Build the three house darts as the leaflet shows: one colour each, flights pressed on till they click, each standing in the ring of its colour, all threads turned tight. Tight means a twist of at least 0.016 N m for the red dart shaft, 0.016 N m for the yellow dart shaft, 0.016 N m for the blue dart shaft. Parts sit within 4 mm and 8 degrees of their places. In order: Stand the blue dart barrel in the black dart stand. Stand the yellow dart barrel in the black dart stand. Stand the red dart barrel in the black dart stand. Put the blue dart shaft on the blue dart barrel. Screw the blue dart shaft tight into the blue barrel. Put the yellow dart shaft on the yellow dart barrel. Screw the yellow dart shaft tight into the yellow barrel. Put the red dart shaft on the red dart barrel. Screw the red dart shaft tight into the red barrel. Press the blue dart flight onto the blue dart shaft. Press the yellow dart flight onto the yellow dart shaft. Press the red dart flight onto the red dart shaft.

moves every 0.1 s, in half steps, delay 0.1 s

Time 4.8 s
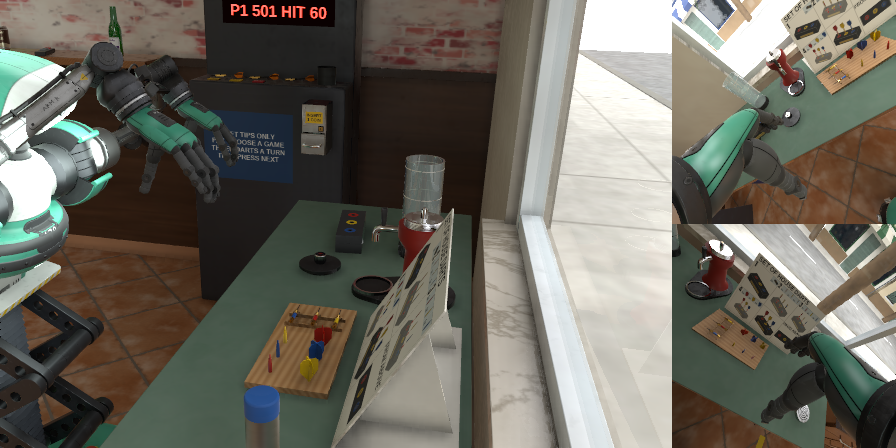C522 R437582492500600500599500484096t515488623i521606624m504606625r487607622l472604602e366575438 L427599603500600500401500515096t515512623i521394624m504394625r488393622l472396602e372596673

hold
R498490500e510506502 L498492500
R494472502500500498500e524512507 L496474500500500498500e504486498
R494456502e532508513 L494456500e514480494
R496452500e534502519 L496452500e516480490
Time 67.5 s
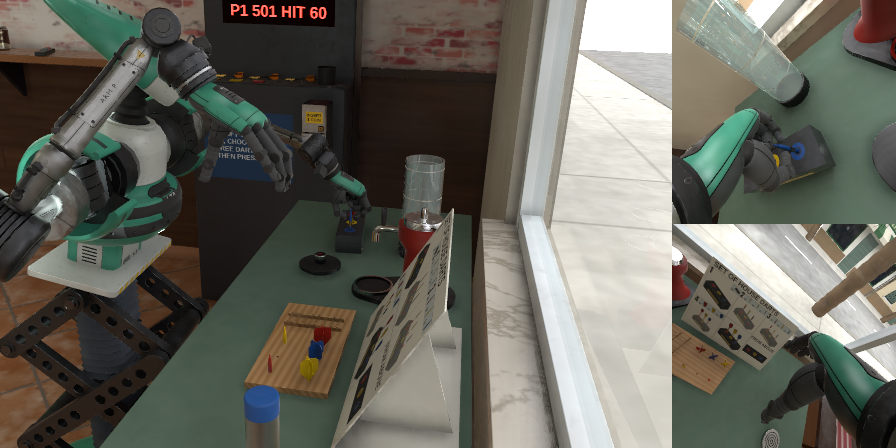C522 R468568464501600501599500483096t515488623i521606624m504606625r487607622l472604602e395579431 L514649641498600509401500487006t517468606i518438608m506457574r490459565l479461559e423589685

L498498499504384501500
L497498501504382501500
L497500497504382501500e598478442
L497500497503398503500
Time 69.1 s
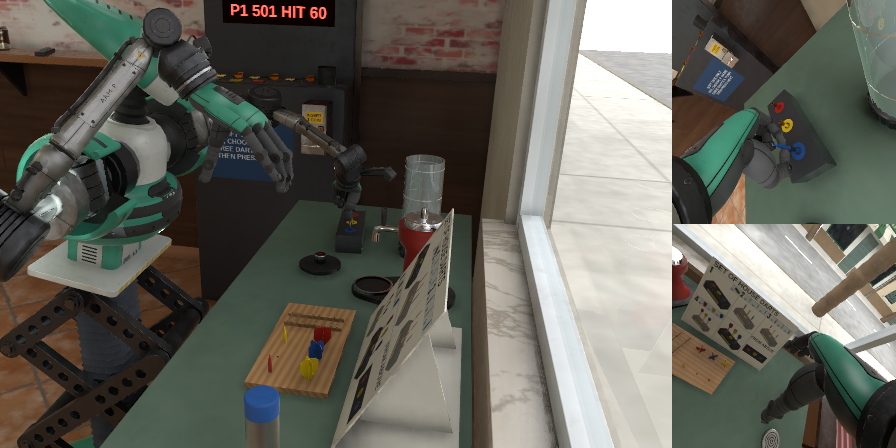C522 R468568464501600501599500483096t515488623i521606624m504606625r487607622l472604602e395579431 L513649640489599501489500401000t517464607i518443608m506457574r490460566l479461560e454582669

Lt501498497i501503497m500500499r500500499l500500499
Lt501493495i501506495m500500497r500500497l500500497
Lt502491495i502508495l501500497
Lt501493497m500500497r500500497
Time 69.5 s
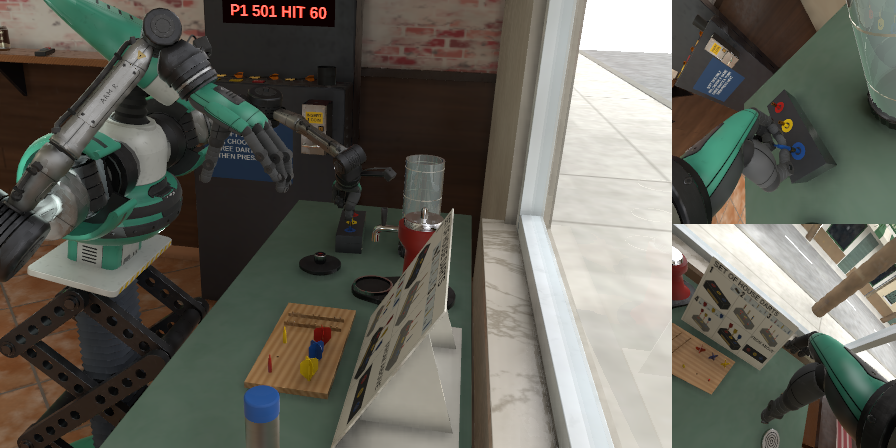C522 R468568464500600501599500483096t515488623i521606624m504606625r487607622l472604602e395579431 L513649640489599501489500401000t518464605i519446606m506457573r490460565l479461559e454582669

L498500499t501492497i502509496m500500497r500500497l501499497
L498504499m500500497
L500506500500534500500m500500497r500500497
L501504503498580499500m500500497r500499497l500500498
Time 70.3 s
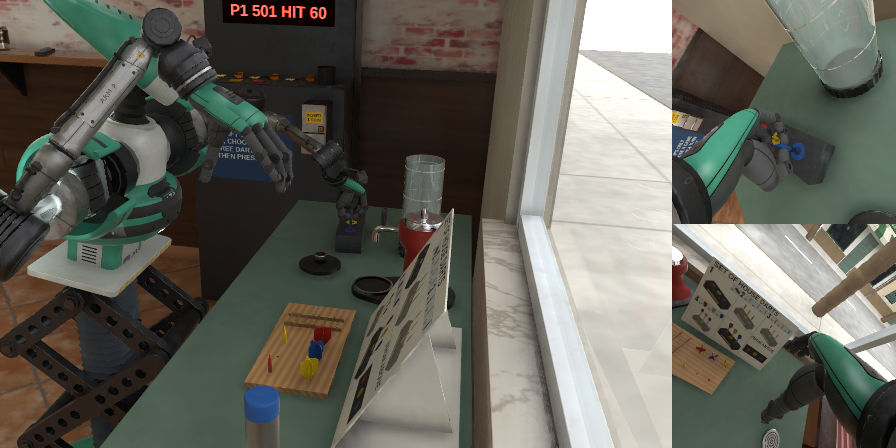C522 R468568464501600501599500483096t515488623i521606624m504606625r487607622l472604602e395579431 L513649641492599507427499432000t517463605i523446607m506457566r490459558l479460553e439585679

L500506500498610499500m500499498r500499499l500499499
L500506500498602499500
L500506500498594499500
L501506498498588499500i497509494r499499499l500499499e474512501
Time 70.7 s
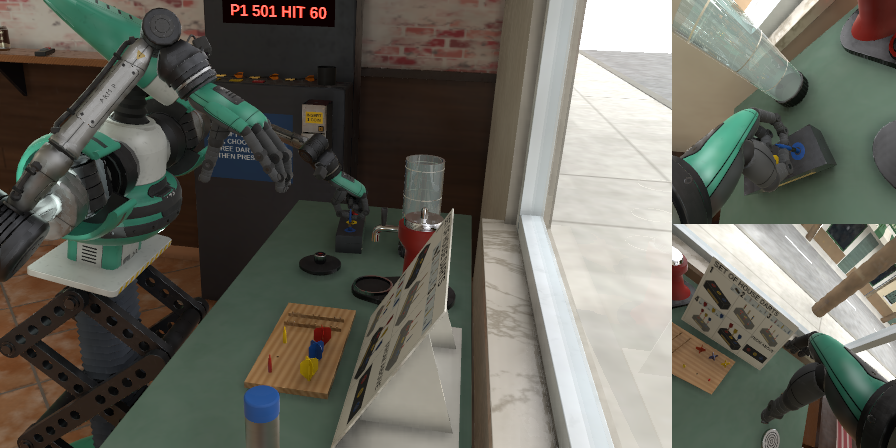C522 R468568464501600501599500483096t515488623i521606624m504606625r487607622l472604602e395579431 L514650641499599510400499507000t517463605i523446607m506456563r490458556l478459551e420589685

L501506498498584499500
L501506498498584499500
L500506500500586500500t504491496i495509494m500499500r500499500
L500506500500588500500
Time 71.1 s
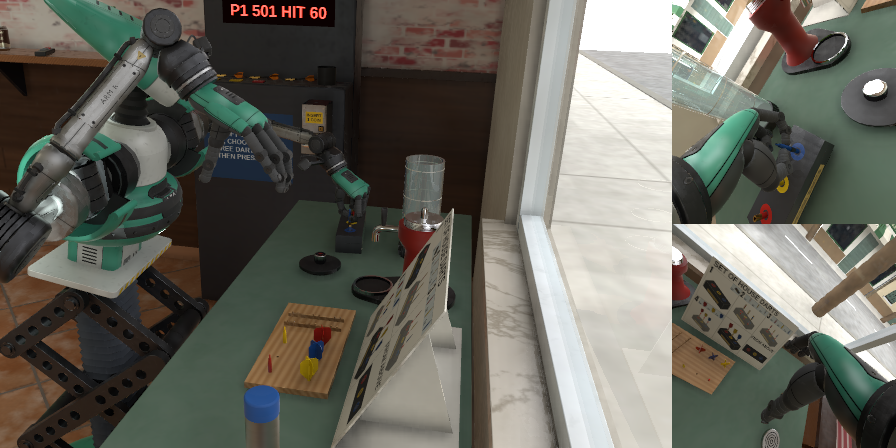C522 R468568464501600501599500483096t515488623i521606624m504606625r487607622l472604602e396579431 L515650640506599508424500565000t517463605i526447607m506456563r490458556l478458551e418590685

L500506500499594502500
L501506498497604501500e582472479
L501506498497610501500t504491496i499509495
L500506500499614502500
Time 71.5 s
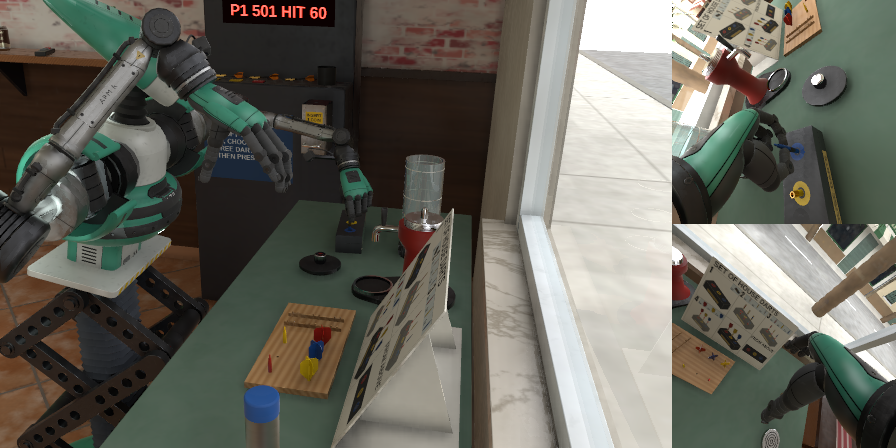C522 R468568463501600501599500483096t515488623i521606624m504606625r487607622l472604602e395579431 L515649639510599502485500599000t518463605i521446607m506455563r490457556l478458550e431587682

L499506497499618502500e604484442
L499506497499618502500i502508496
L498506499499586502500
L500506500501540503500
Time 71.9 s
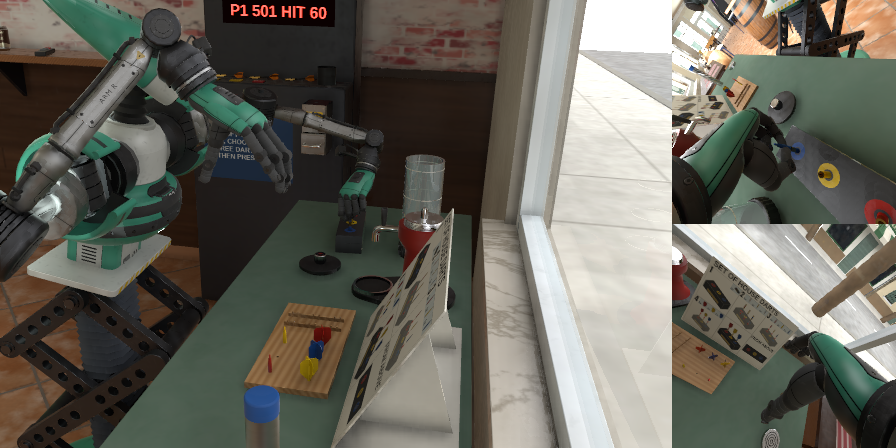C522 R468568463501600501599500483096t515488623i521606624m504606625r487607622l472604602e395578431 L515649638509599493566500575000t521463605i519446607m506455563r490457556l478458550e452583671

Lt500492497i500509495
L499506504
L499506502500500500500
L501502503t501496499i501504498
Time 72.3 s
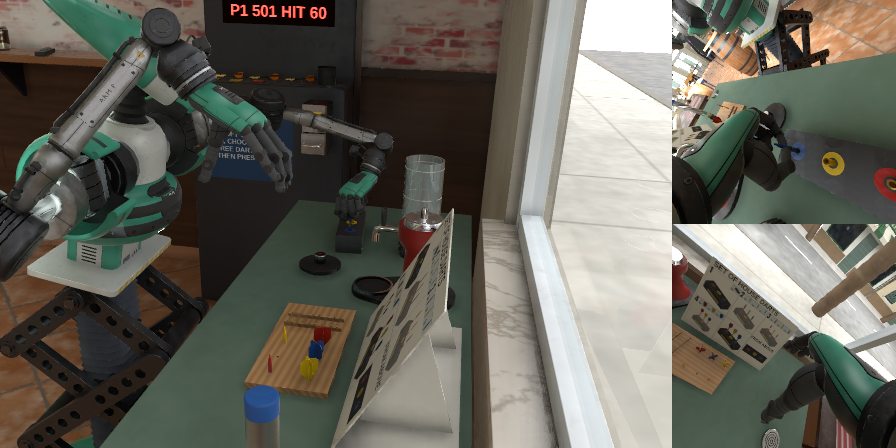C522 R468568464501600501599500483096t515488623i521606624m504606625r487607622l472604602e395578431 L515649638506599492578500563000t520463605i519446607m506455563r490457556l478458550e455583668

L501498503t501500500i502500500
L501496503500470500500t501501500i502499500e479494516
L501498503503422499500t501502500i501498500
L501498504503392499500t500503500i500498500
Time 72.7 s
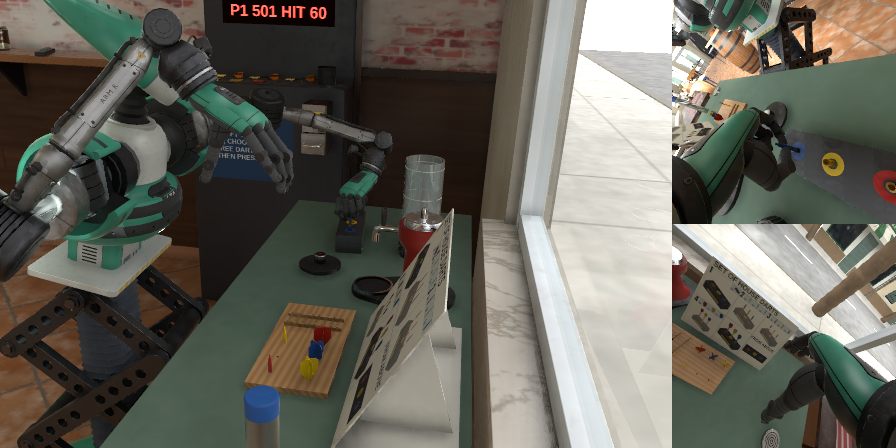C522 R469568463500600501599500483096t515488623i521606624m504606625r487607622l472604602e395578431 L515649638507599492572500569000t520464605i521445608m506455563r490457556l478458550e454582669

L501498504501384498500t500504500i500497500
L501498504499384497500i500497500m500500501
L499498504499384497500t498501500i498496500m500501505r500501502l500501501
L499498504499390497500t498500501m500500506r500502506l501502505
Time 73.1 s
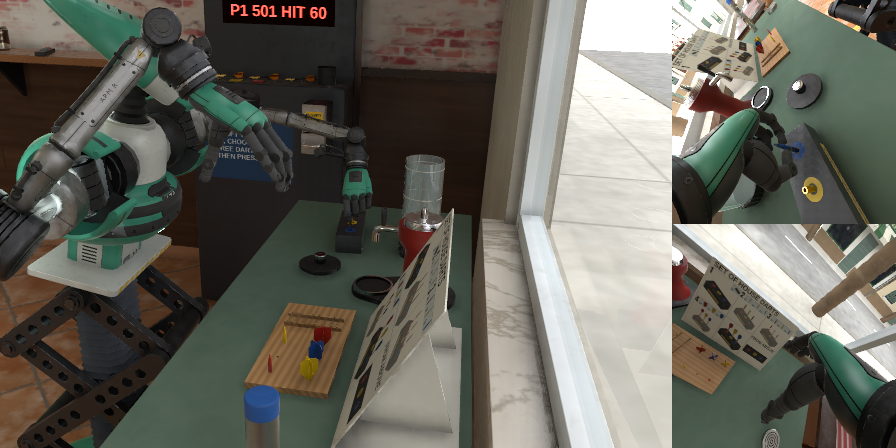C522 R468568464501600501599500483096t515488623i521606624m504606625r487607622l472604602e395578431 L515649639510600500508499600004t521467605i521442607m506455563r490457556l478458550e435586681

L499496502499400497500t498500501i498498500m500500506r500501504l500501504
L499496502501408496500m500500505r500501506l501501506
L497498501501412496500t499500500m500501505r500501505e461516503
L497498501501414498500m500501504l501501504
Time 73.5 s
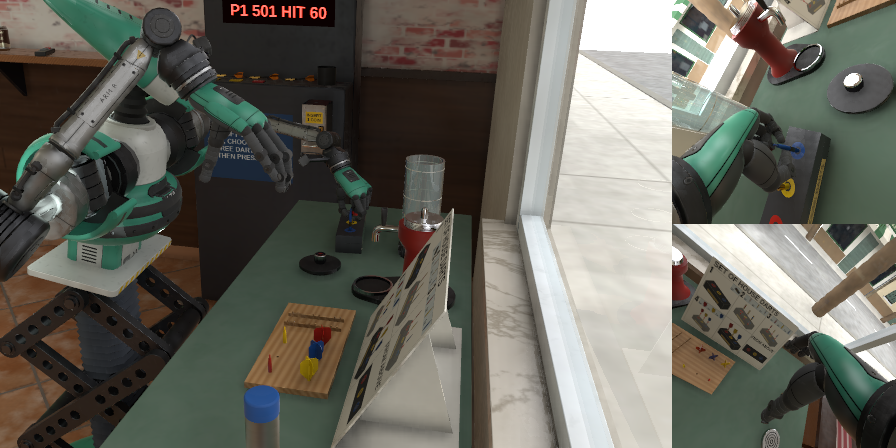C522 R468568464500600501599500483096t515488623i521606624m504606625r487607622l472604602e395578431 L515649641506599508429499570006t519468606i519439608m506455570r490459561l478460555e419590685

L499498502501412498500i499500500m500500502l500500502
L499500502501410498500m500500501r500500501
L498498499501408498500
L498498499503398499500
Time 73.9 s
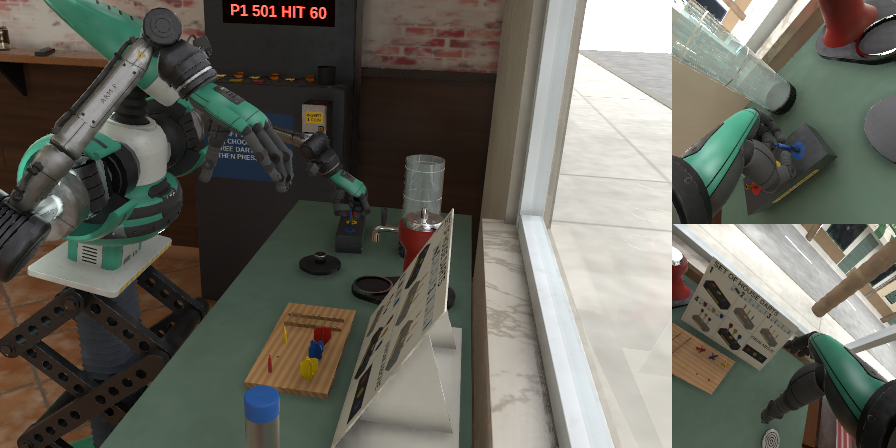C522 R468568464501600501599500483096t515488623i521606624m504606625r487607622l472604602e396579431 L514649641500600510401499512006t518468606i518438608m506456574r490460565l478461559e419590685

L498498499503388499500e594470476
L498500499503384499500
L498498499504384501500e609466450
L497502497503384503500
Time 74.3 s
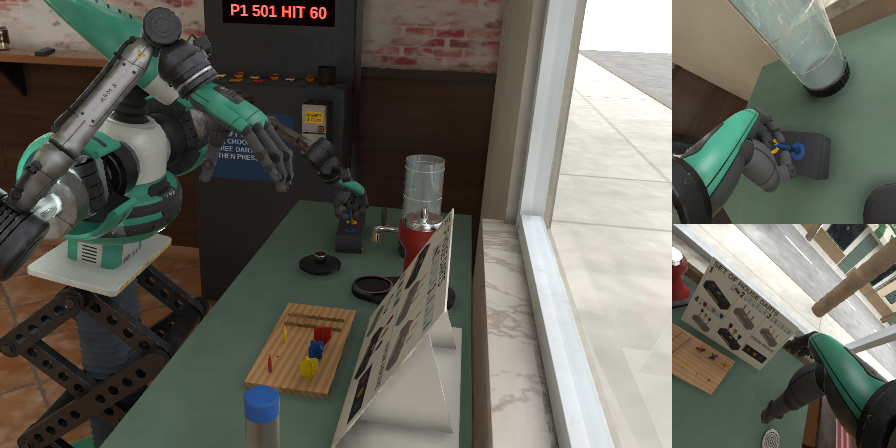C522 R468567464501600501599500483096t515488623i521606624m504606625r487607622l472604602e395578431 L513649641494600507422500437006t518468606i518438608m506456574r490460566l478461559e436585680

L499496497504386501500e589480441
L497498497504422501500
L499498497502468501500
hold
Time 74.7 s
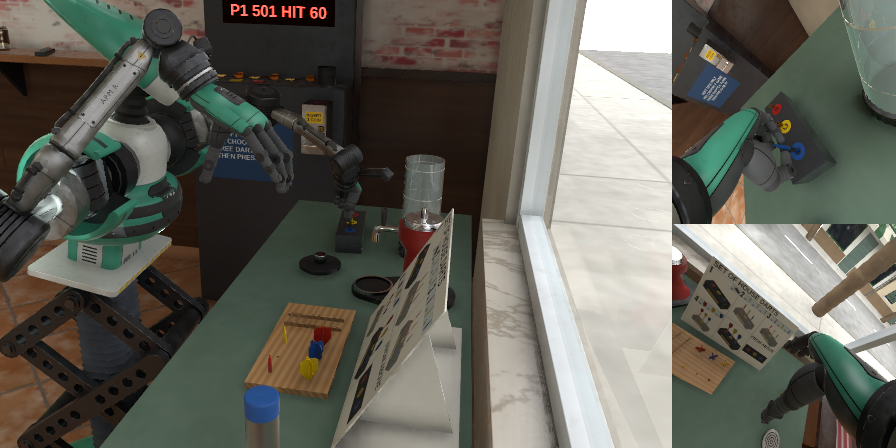C522 R469568463500600501599500483096t515488623i521606624m504606625r487607622l472604602e395579431 L513649640490599501487500401006t518468606i518438608m506456574r490460566l478461559e453581670

hold
hold
hold
Lt500496500i501504500
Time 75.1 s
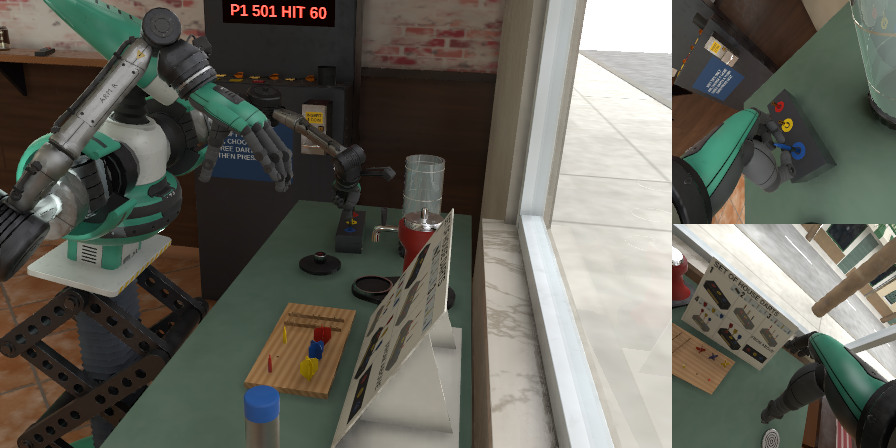C522 R468568464501600501599500483096t515488623i521606624m504606625r487607622l472604602e395578431 L512649640490599501490500401006t518468606i518438608m506456574r490460566l478461559e453581669

Lt500495500i501505500
hold
Li500505500
L500498500i500505500
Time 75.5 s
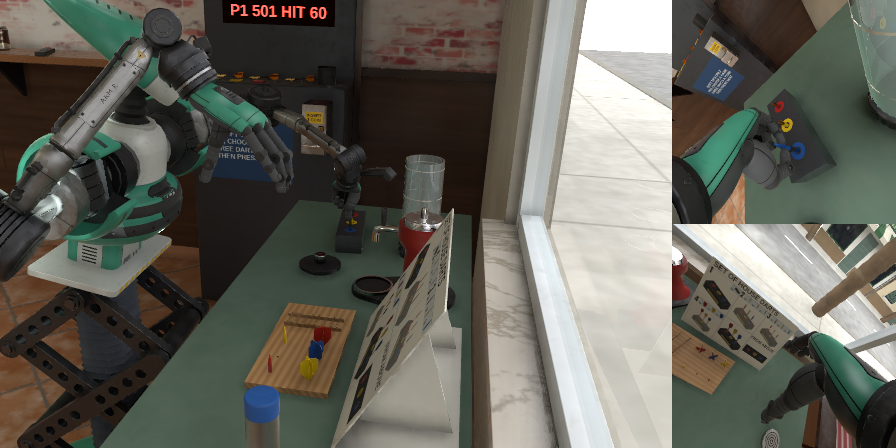C522 R468568464500600501599500483096t515488623i521606624m504606625r487607622l472604602e395578431 L512649640490599501490500401000t518464606i519442608m506456574r490460566l478461559e454581669

Lt500503499i500501499
Lt500498497i501503497m500500498r500500499l501500499
Lt501493495i502506495m500500497r500500497l501500497
L500500500t501491496i501507496m500500497
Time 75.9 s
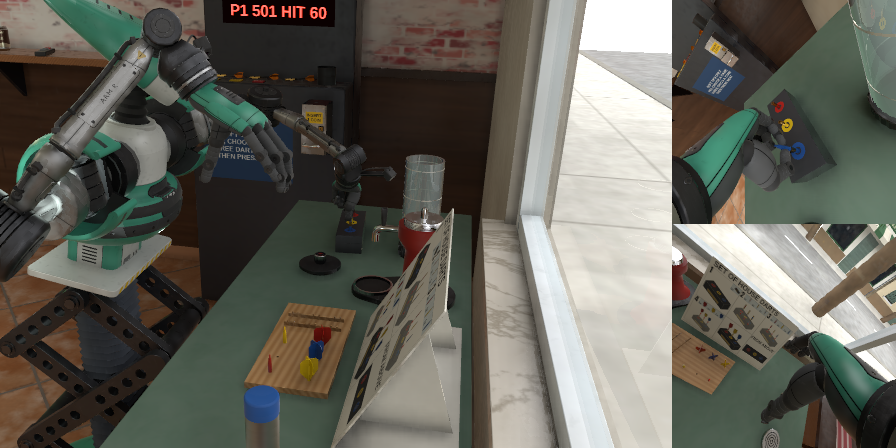C522 R468568464500600501599500483096t515488623i521606624m504606625r487607622l472604602e395578431 L513649640490599501490500401000t518465606i519445607m506456574r490460566l479461559e453581669

L500504500t501491497i501508497m500500497r500500497
L500506500500518500500m500500497r500500497l500500498
L501504503500562500500i502509496m500500497l501500498
L501504504499600502500t501492496m500500497r500500497l501499498
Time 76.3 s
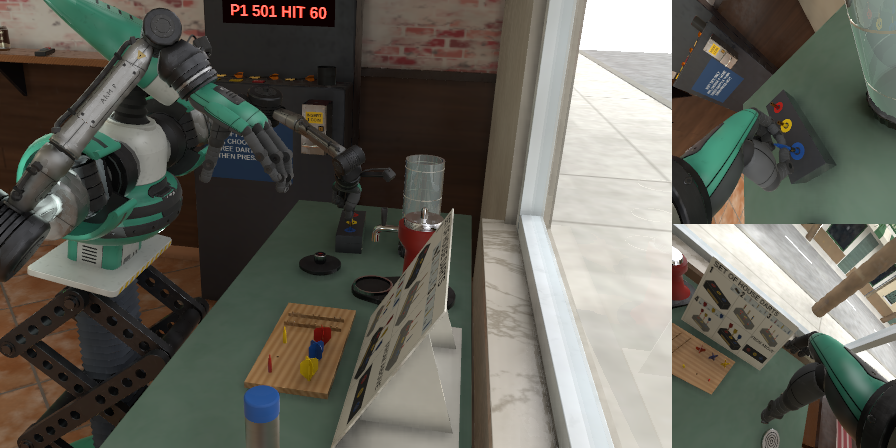C522 R468568464500600501599500483096t515488623i521606624m504606625r487607622l472604602e395578431 L513649640490599502485500401000t518463605i519445607m506456570r490460562l479461556e453581670

L501504503499616502500i501509495m500500497r500499497l500499498
L501504503498618499500
L502504501498618499500m500500497r500499497l500500498
L502504501498614499500
